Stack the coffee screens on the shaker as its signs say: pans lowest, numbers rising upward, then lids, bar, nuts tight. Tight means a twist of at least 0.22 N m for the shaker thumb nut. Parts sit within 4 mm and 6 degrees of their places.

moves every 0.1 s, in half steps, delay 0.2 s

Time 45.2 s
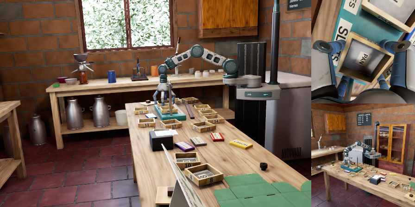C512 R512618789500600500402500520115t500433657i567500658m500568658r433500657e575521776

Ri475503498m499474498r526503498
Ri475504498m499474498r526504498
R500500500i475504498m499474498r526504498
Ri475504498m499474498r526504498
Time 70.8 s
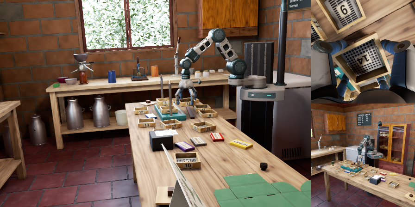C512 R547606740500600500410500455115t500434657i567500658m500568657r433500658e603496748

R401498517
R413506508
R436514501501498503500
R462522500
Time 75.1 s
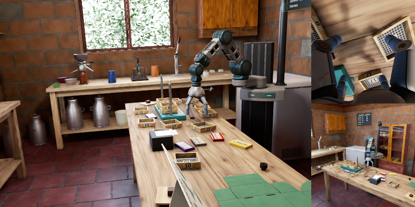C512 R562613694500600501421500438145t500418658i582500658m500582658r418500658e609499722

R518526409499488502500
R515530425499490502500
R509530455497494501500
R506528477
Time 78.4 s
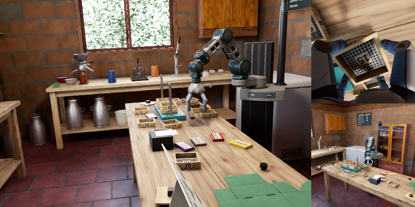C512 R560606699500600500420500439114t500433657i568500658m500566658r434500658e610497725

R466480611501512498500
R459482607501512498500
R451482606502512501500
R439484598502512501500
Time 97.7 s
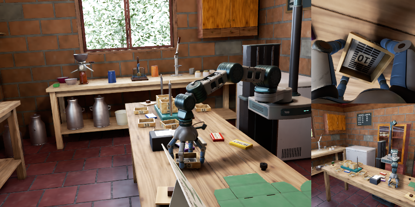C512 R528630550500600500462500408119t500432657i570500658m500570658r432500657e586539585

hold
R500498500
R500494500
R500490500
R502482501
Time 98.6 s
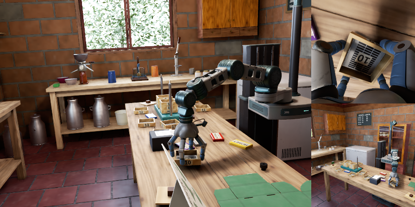C512 R529625550500600500462500408116t500434657i568500658m500568658r433500658e587536585

R566430531502496501500
R576432537501496498500
R579436540501496498500
R581436540501496498500
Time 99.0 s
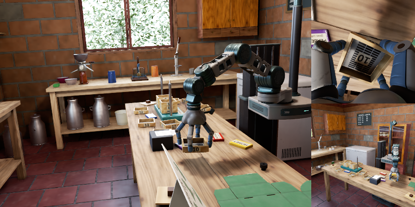C512 R540611555499600500464499407116t500434657i568500658m500568658r433500658e595517587

R582438539503496499500
R580440538503496499500
R571448535501496498500
R560456529
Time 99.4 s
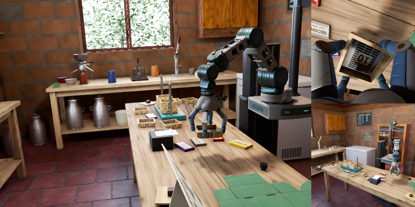C512 R557598563499600500467499406115t500434657i568500658m500568658r433500658e611500592

R543468521503498499500
R529478514503498499500
R514488507
hold
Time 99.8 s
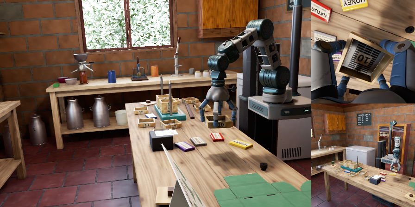C512 R568590568499600500469499405115t500434657i568500658m500568658r433500658e624491598

R502500501501500498500
hold
hold
B498500499
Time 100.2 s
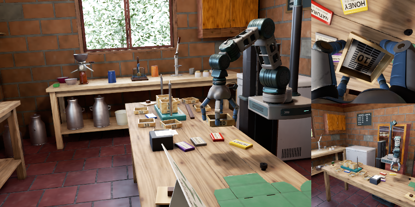C512 R570589568500600500469500405115t500434657i568500658m500568658r433500658e626490598

B494500498
B487500495
B480500492
R499498502 B473500489
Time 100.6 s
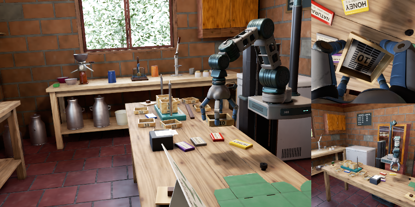C512 R569589570500600500468500405115t500434657i568500658m500568658r433500658e626490600

B467500487
B461501484
B455501482
B450501481
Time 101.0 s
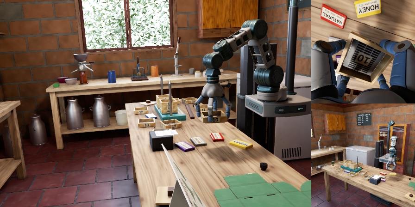C512 R564589586500600500465500406115t500434657i568500658m500568658r433500658e622490612

B445501480
B441501477
B437501476
R499498502 B434502474
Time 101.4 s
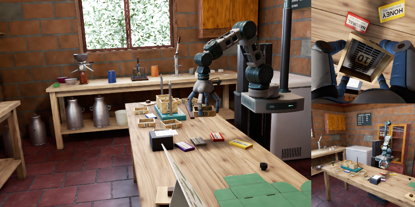C512 R558589616500600500459500409115t500434657i568500658m500568658r433500658e618490636

B432502473
B430502473
B428502474
B428502472
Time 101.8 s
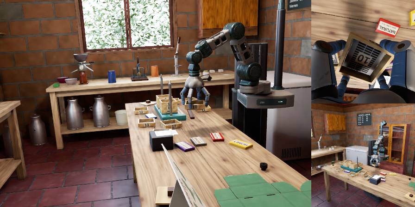C512 R552589654500600500452500412115t500434657i568500658m500568658r433500658e613490669

B428502473
B429502473
B431502474
B433502474
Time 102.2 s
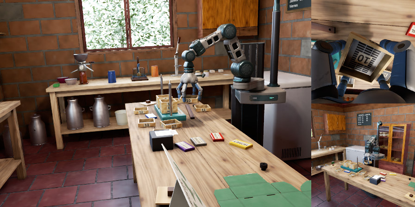C512 R549589696500600500445500417115t500434657i568500658m500568658r433500658e612490706

B435502475
B438501477
B443501479
B448501480
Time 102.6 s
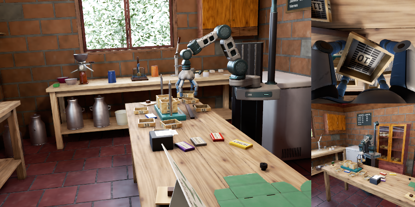C512 R550589735500600500438500421115t500434657i568500658m500568658r433500658e613490740

B452501480
R501500498 B457501484
B463501486
B470501489
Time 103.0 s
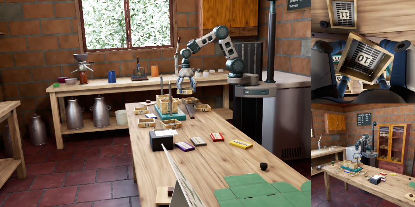C512 R553589765500600500433500425115t500434657i568500658m500568658r433500658e616490767

B477501492
B483500495
B489500497
hold
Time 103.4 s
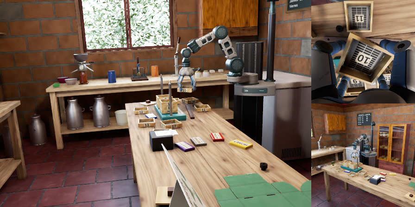C512 R555589781500600500431500428115t500434657i568500658m500568658r433500658e619490783

hold
B500500500
R491500501500496500500
R482498504500494500500
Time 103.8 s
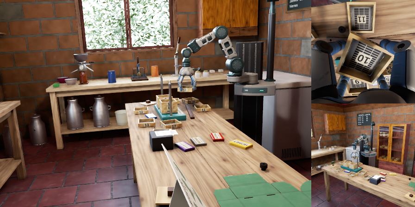C512 R556589782500600500431500428115t500434657i568500658m500568658r433500658e619490785

R465500505500488500500
R451500507500482500500
R434498509500476500500
R418498510500470500500
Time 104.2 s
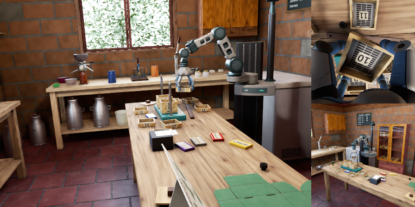C512 R551589783500600500436500423115t500434657i568500658m500568658r433500658e616492786

R408500511499466502500
R405500512499464502500
R403500511499464502500
R405504512499466502500
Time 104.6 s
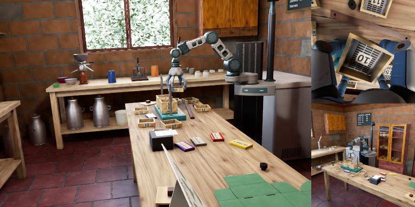C512 R533589786500600500454500411115t500434657i568500658m500568658r433500658e603499789

R416512509499470502500
R434520509499476502500
R458524505499486502500
R480526502
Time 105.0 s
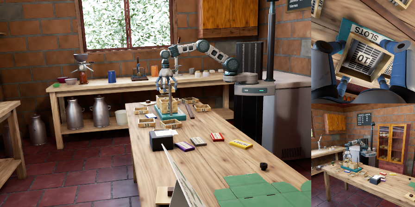C512 R515591788501600500476500403115t500434657i568500658m500568658r433500658e588513793

R494516500
R498504499501500503500
hold
hold
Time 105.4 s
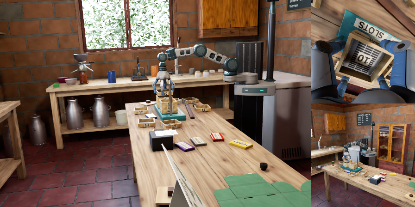C512 R511595789500600500481500402115t500434657i568500658m500568658r433500658e583521794

hold
R501506503
R501512503500502500500
R501514503
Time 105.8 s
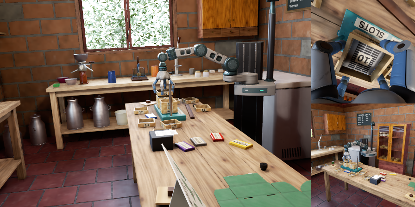C512 R511595789500600501481500402115t500434657i568500658m500568658r433500658e583521794

R500514500
R500512500
R501510498
R500506500
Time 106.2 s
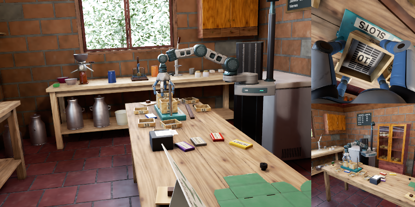C512 R511599789500600500480500402115t500434657i568500658m500568658r433500658e583521794

hold
hold
Rt500508500i487500500m500487500r513500500
R502500501t500499500i499500500m500499500r499500500
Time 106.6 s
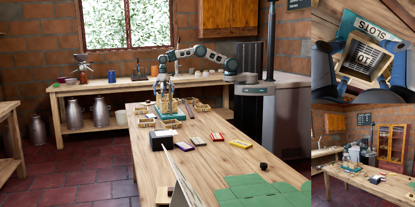C512 R511600789500600500480500402115t500434658i568500658m500568658r433500658e582522794

R502498501t500498500i502500500m500502500r498500500
Rt500496500i504500500m500504500r496500500
R501490498t500489500i510500500m500510500r490500500
R503480499t500485500i514500500m500514500r486500500
R515466499500502500500t500489500i510500500m500509500r489500500
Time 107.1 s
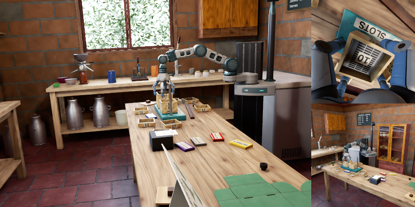C512 R512599789500600500480500402121t500431657i570500658m500571657r431500658e583521794

R532456500r495500500
R559458499500504500500
R587468498500506500500
R607482496500506500500t500501500
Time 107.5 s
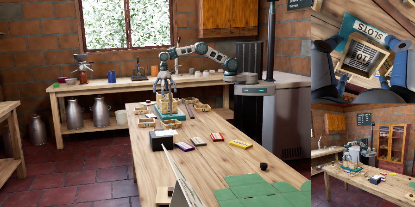C512 R515593789500600500479500402146t500418658i582500658m500582658r418500658e586516794

R615492497501508498500
R614508499501508498500
R613522498501506498500
R611538496501506496500
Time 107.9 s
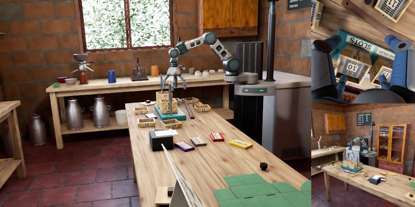C512 R535589788499600500475500403145t500418658i582500658m500582658r418500658e603498791

R608550494501506496500
R601560494
R595566494499504497500
R590572495
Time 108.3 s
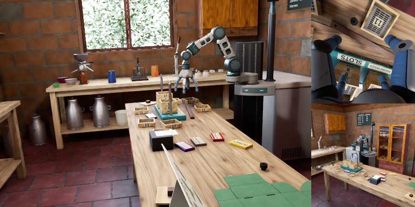C512 R557596787499600500470500405145t500419658i582500658m500582658r418500658e618490789

R584574495501504498500
R572570495
R554564495500502500500
R532552498500502500500
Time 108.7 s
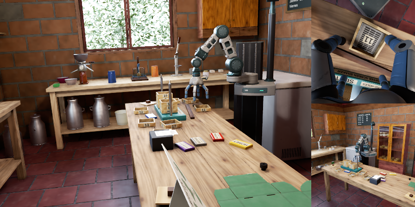C512 R576611785500600500468500405145t500419658i582500658m500582658r418500658e622489787

R517538499
R506520500
hold
hold
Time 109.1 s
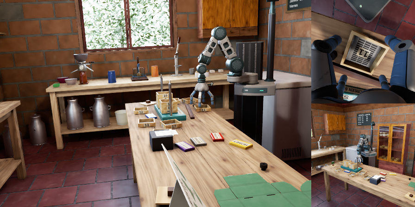C512 R584622784500600500466500406145t500419658i582500658m500582658r418500658e616492786

hold
R500516500t500511500i489500500m500489500r511500500
R500532500
R500532500t500511500i489500500m500489500r511500500
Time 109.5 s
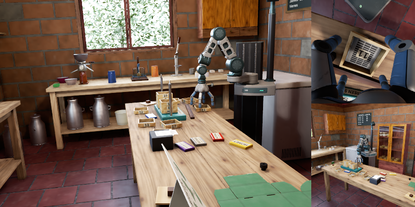C512 R584623784500600500466500406144t500419658i582500658m500582658r418500658e616492786

R500522500t500504500i489500500m500489500r510500500
R500510500t500504500i496500500m500496500r504500500
Rt500499500i501500500m500501500r499500500
Rt500506500i493500500m500492500r508500500
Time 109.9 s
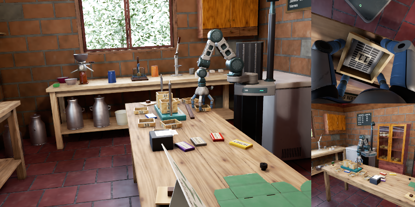C512 R584629784500600500466500406120t500430658i569500658m500569658r431500658e610496785

Rt500512500i481500500m500481500r519500500
Rt500518500i473500499m500473499r527500499
hold
R500496500
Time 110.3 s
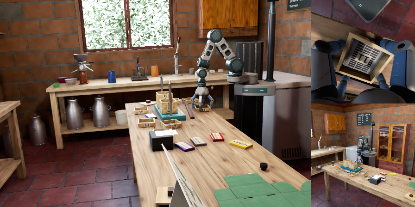C512 R584629785500600500466500406116t500432657i568500658m500568658r433500658e610496785

R501492498t500515499
R501488498
R501476496500498500500
R505462491500494500500
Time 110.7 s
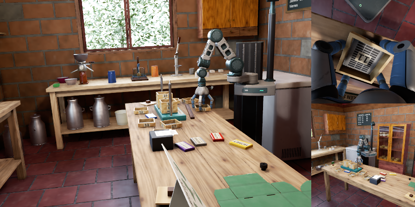C512 R584628784500600500466500406115t500433657i567500658m500567658r433500658e610495785

R512446479500486500500
R519438464500478500500
R523436451500470500500
R528440444501466498500
